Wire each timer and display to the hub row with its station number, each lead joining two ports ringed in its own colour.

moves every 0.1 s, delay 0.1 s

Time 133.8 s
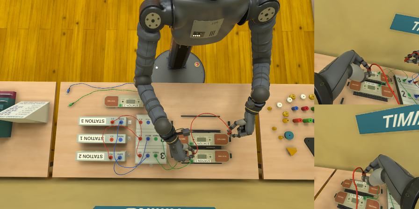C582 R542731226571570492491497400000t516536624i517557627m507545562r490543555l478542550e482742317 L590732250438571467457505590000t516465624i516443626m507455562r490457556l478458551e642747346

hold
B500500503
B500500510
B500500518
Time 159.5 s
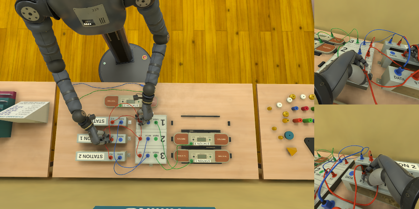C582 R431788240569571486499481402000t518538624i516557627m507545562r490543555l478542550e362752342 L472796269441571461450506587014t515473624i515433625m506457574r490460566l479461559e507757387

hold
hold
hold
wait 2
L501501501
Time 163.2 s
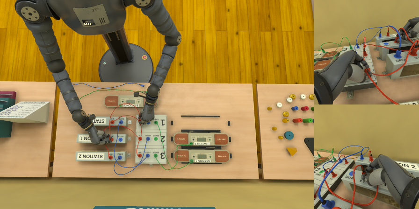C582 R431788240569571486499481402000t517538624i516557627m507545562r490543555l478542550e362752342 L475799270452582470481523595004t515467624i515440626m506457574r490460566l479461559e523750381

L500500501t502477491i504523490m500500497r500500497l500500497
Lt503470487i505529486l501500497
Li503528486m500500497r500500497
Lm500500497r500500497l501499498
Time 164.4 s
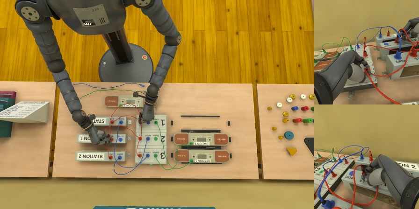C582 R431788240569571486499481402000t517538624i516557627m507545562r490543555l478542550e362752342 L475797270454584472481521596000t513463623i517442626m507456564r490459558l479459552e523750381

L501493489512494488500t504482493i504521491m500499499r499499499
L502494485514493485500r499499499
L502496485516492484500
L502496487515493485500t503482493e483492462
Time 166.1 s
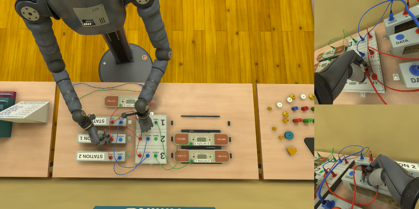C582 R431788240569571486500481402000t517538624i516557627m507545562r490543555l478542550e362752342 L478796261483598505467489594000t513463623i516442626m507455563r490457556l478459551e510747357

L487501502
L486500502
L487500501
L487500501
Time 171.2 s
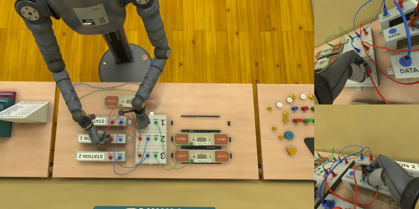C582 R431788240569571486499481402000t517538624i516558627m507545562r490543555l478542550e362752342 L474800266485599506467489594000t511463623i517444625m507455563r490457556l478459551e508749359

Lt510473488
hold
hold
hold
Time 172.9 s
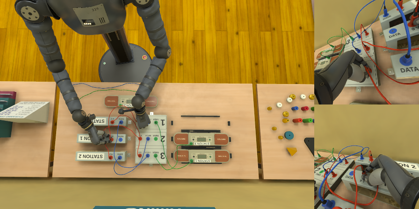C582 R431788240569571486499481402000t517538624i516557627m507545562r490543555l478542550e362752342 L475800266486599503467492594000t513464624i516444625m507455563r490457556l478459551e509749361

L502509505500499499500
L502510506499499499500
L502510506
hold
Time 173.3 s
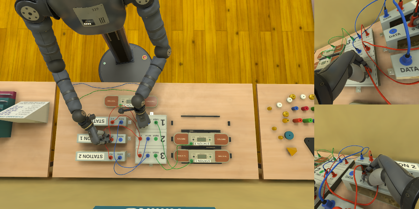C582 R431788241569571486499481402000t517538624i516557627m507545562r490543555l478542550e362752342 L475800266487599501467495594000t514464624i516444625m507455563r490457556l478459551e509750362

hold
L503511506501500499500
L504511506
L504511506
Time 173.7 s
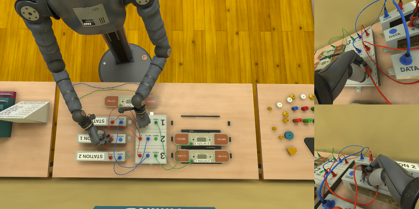C582 R431788240569571486499481402000t517538624i516557627m507545562r490543555l478542550e362752342 L475800266487599500467496594000t514464624i516444625m507455563r490457556l478459551e509750363

hold
hold
R500501501m500500501 L501507505t503478491i504519492
R500500501t501520491i505474488m500500502r500499502l500499501 L501506505t501492498i501507498
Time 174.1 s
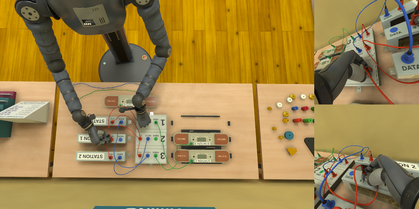C582 R431788240569571486500481402000t517538624i516557627m507545562r490543555l478542550e362752342 L476801267487599500467496594000t518464624i516443625m507455563r490457556l478459551e510750363

Rt499505498i502492496m500499504r500498506l501499503 L500504505t499501500i497500500
R500499501t498493500i499506499m499499509r500498509l501498508 L498501504501500500500t499502500i493498500
R498497502t498492500i499507498m499499506r500498507l500498505 L499500503t500504500i498498499
R496493502t498491501i499506499m500500503r500499505l500499502 L501499503t501505500i499498499
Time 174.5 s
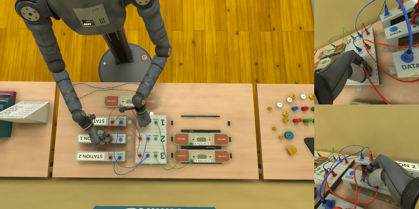C582 R431788241569571487500482402003t516535624i516561626m506544569r490541563l479540556e362752342 L476801267487599501466495594003t517465624i516439626m507455563r490457556l478459551e510750363

R494485502t499496500m500500502r500500502l500500502 L502498503t499504500i498497499m500501505r500500503l500500503
R492477502t500499500i500501500m500500502r500500501 L503497502t498503500m500501504r500501504l500501503
R490470505499499502500t500501500m500500502 L505494502i499499499m500501507r500502507l501502506
R487466510497497504500i500499500m500500502 L508491503r500501504l500501503
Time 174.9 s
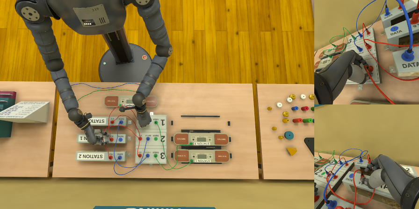C582 R428780242569571486500481402011t515529624i515565625m506544572r490540566l478539559e360752344 L477800268487599501466495594009t516470624i515435625m507456566r490458559l478459554e510750364

R483469517495494508500m500500502l501500501 L510485504i500501500r500499503l500500503
R479478525493492512500 L511478505m500500502r500500502l500500502
R474492532491490515500 L509471506500501499500m499500502r500500502
R469504536489488517500 L507468508500502497500m499500502
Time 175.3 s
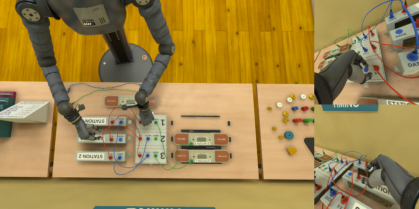C582 R419769250559580485512473404010t515529624i515564625m506544574r490540566l479539559e349751348 L481792270488599501467495594009t516470624i515435625m507457571r490459564l478460558e515749365

R467512539489488518500 L502470513500503494500m500500502r500501501l501500501
R467515540489488519500 L498476520500505492500m500500502e512495503
R467516540489487519500 L495486528500508488500r500501501
R468516540489487518500 L494496533500510485500l500501501
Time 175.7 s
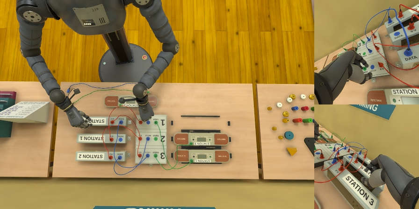C582 R404775267537590479538464415010t515529624i515564625m506544574r490540566l479539559e330746359 L482780277498600501472499596009t516470624i515436625m506457573r490460565l479460559e520747366

R468516540489488518500 L492506537500511484500
R467516539488488519500 L491512538500511484500
R467517540488488519500 L491516538500511483500
R467517540489488519500 L492517538500512483500
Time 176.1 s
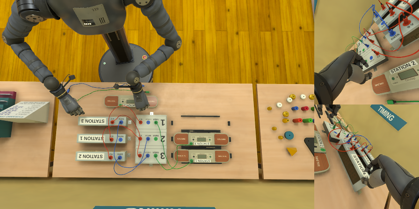C582 R388782285516593467563465431010t515529624i515564625m506544574r490540566l479539559e313734373 L479783294523597499489504599009t516470624i515436625m506457574r490460566l478461560e523748374

R467517540489488519500 L492517539500512483500e505502516
R467518540489488519500 L492517539500511483500e503502514
R467518540489488519500 L492517538500511484500e501503515
R467518540489488519500 L493517538500511484500e499503516
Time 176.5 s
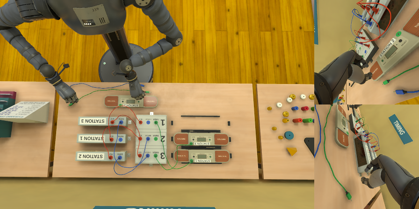C582 R373789302497588452583476450010t515529624i515564625m506544574r490540566l479539559e304723388 L476790310546588492508505600009t516470624i515436625m506457574r490460566l478461560e525749381

R468519540489488519500 L493518537500510484500e497504515
R469520537490489517500 L494519535500510485500e496504513
R474519530492492514500 L494518527500508488500e496503510
R481517522494494511500 L497516519500505492500e496503507
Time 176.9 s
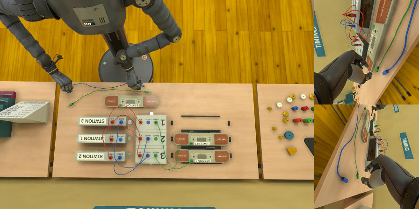C582 R358797318485576437595493469010t515529624i515564625m506544574r490540566l479539559e305715406 L474797326564575483524501597009t516470624i515436625m506457574r490460566l478461560e524751388

R489514513496496507500 L498512511500503495500
R495510506 L499509505
R498505502500500501500
hold
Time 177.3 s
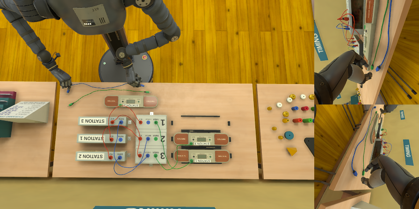C582 R354802323482571432596500474010t515529624i515564625m506544574r490540566l479539559e309716414 L473802330568571480528500596009t516470624i515436625m506457574r490460566l478461560e522752390

hold
hold
hold
R500505499 L502505499500501500500
R500510497500501500500 L503511498500502500500
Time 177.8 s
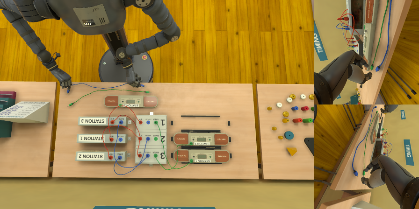C582 R354802323481571432596500473010t515529624i515564625m506544574r490540566l479539559e309716414 L473802330567571480528500596009t516470624i515436625m506457574r490460566l478461560e522752390

R501514496499502500500 L503515498500502500500
R501517497499503500500 L503517499500502500500
R501515498 L502516500
R500511499 L501512500
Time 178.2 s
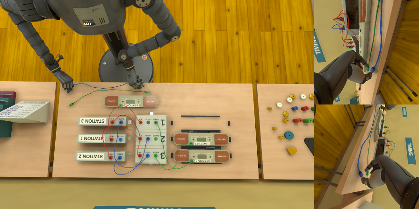C582 R354809321479570432595500470010t515529624i515564625m506544574r490540566l479539559e313722414 L475809329567571478531500595009t516470624i515436625m506457574r490460566l478461560e523751390

R499508500 L500508500
R500506500 L500505500
hold
hold
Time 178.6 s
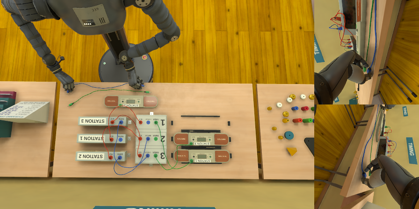C582 R354812321479570432596500470010t514529624i515564625m506544574r490540566l479539559e315724414 L475812329567571478531500595009t515470624i515436625m506457574r490460566l478461560e522752390

Rt501504500i500497500 Lt501497500i501503500
Rt501505500 Lt501489497i501511497m500499498r500499498l501499498
Rt501505500i501496500 Lt502480494i503519493m500500497r500500497
Rt501505500i501495500 Lt503474489i505526488m500500497r500500497l501499497
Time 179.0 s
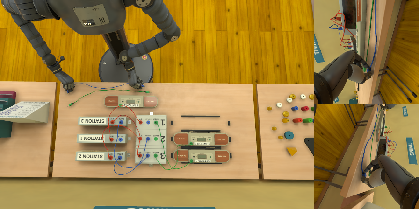C582 R354812321479570432596499470006t514532625i515563625m506544574r490540566l479539559e315725414 L475812329567571478531500595001t515465623i516441624m506456572r490460565l479461559e522752390

Rt501505500 L500501500t503480492i504520491m500500497r500500497
Rt501505500i501494500 Lt503478491i504522490m500500497r500500497l501500498
Rt500505500i501493500 L499502501500501500500m500500497r500500497l500500498
Rt501506498i501492498 L499503501i501522490m500500497r500500497l500500498
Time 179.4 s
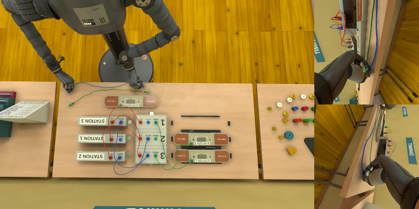C582 R354812321479570432596499471001t515536625i515560626m506544574r490540566l479539559e315725413 L475811329567571478531501595000t515463622i519442624m506457569r490460561l479460556e522752390

R498502500t502517493i503482492m500500497r500500497l500500498 Lt504477490i502523490m500500497l500500498
Rt504527487i506472486 Lt505477490m500500497r500499497l500499498
Rt504528486i506471485m500500497r500500497l500500497
Rt503528487i506470485m500500497r500500497 Lm500499498l500499498
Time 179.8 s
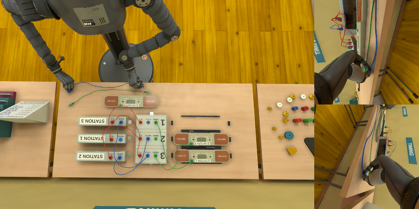C582 R354812321480570432596499471000t515539624i516559626m506544572r490540563l479540558e315725413 L475811329567571477532501595000t514463623i518443624m506456565r490459558l478459553e522752390

Rm500500497r500500497l501500498
Rm500500497r500500497l501501498 Lr500499499
Rm500500497r500500497l501501498
R499501501m500500497l500500498
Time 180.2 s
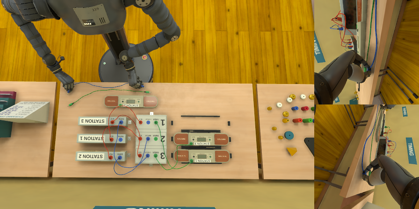C582 R354812321479570432596499471000t515539624i516559626m507544568r490540560l479540555e315725413 L475811329567571477532501595000t514463623i518443624m506456563r490459557l478459552e522752390

R500499501m500500497r500501497l500500498 L499500501t506476489m500499499r499499499l500499499
R502495501 L497495500
R506487499501500500500t503524489i505473487m500500497l500501498 L495484498500498502500
R510478497502501499500t502516494i503481492r499501499 L495473495498496503500t505484494i501517493r500499500e501498495
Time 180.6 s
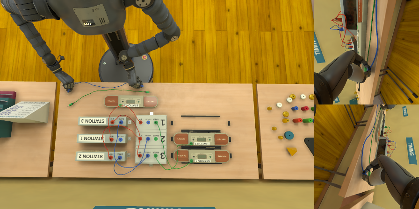C582 R355810321479570432595500470000t515538624i516559626m507544565r491541557l479540552e315724414 L474810329567571477531501595000t515463623i519443624m506455563r490458556l478458551e522752390

R515469492503502497500t502512496i502485495m500501498 L496464490496494506500t504492498i499509497
R519463486505503495500r500501499l500501499 L499458484493490510500
R523460479507505492500r500502499 L503459481491487513500
R527461475509506490500 L506462478490485515500t501488496i501511496
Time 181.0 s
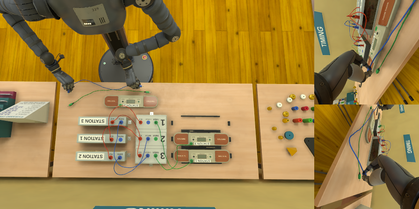C582 R362796317481576437594496467000t515537624i516559626m507545563r490542556l478542551e308718409 L473794324560577479519511598001t518464623i516442625m506455562r490457556l478458551e523751389

R529463472511506489500 L507466477489484516500t500490496i501509496e499500494
R530465470511507489500 L508471476489484516500t500489497i501510497
R530468468512507488500 L508475476489484516500
R531470468512507487500 L508477477489483516500
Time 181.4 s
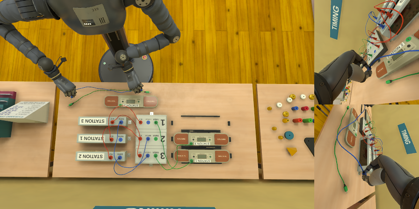C582 R375780305489587453589487456000t515537624i516559626m507545563r490543556l478542551e301716390 L475780313545587479490528595000t518463623i516441625m506455562r490457556l478458551e522751387

R532472467512508487500t502515495i503484494e511520457 L508479478489483516500i502512496
R533473466513508487500e519527460 L507482478489484516500
R534475464513508486500t502513496i503485495 L507486478488484516500
R535478463513508486500t502515495i503484494 L508489477488484516500t499489497
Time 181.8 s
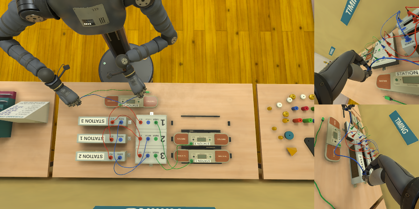C582 R390769291502596472579481442000t515537624i516559626m507545563r490543556l478542551e305724370 L478771303528592473459537583000t518463624i516442625m506455562r490457556l478458551e518753385

R536481463513508486500t502513495i502486494 L508491477489484516500e488504494
R536483463513508485500t502517494i502483493 L508493478489484516500e487504493
R536486462514509485500t502515495i501484494 L508496478489483516500e485505495
R536490462514509485500t502513496i501486495 L507498478489483516500
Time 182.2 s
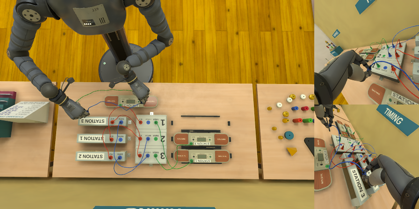C582 R407761275521597491567479429000t515537624i517558626m507545563r490543556l478542551e321736352 L481768293513592462431536563000t517463624i516442625m506455562r490457556l478458551e513755383

R536494462514509485500t502515495i501484494 L507501478489484516500
R536498463514509486500t503518493i503481492 L507504479489484516500
R537500463513509486500t504521492i504479491 L507506479489484516500
R536503463513509485500t504524490i505476489 L507509479489484516500e490501490
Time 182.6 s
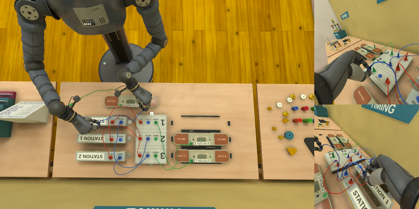C582 R424759259542590509552484416000t515537624i516558626m507545563r490543556l478542551e340741336 L484768282502586449410524537000t517463624i516442625m506455562r490457556l478458551e504757381

R535509464513509486500t504526488i503473487 L506513479489484516500t499489496i502512496e500497485
R532515466512509487500t505528487i502471485 L506516478489484515500e503495484
R527521472510507489500 L506521481490486514500e501496488
R520527479507506492500 L504525486492489511500t500488495i502514495e502497491
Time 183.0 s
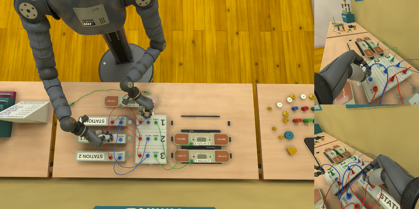C582 R440763245561577519539492408000t514538624i516558625m507545563r490543556l478542551e359741326 L486774272497576435401505511000t516463624i516441625m506455562r490457556l478458551e502756375

R511530486504505495500t506528487 L502528491495492508500t501485494i503517493e500499495
R504532493502503498500 L502530495497495505500t502482493i504520492e496501499
R501529497 L501529498t502479491i504522490
R500524499t505525489i504474488 L500526500t502481492i503520491
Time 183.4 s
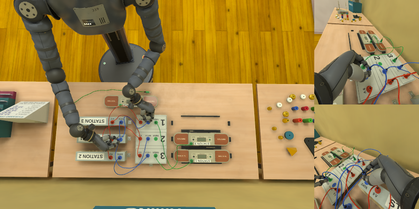C582 R445776240567571522534496406000t515538624i517558625m507545563r490543556l478542551e369741324 L488787268496571430400495501000t515463624i519442625m506455562r490457556l478458551e502756373

R499517500500500500500t505522491i503477490 L499519500t503484494i500517493
R500510500t504514495i502485494 L499511500t504490497i496511495
R500504500t502513496i502486495 L500505501t508491497i493511495
Li497512495
